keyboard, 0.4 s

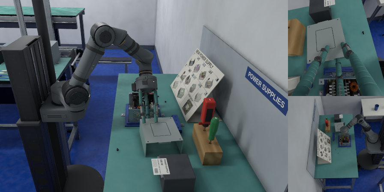R 42 604 872, 10 76 -64, -80 -33 -51, 48. Base. Camera 688, 1 48 88, 100 -3 0

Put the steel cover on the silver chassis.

> d1 r19 s7 k9 l1 x13
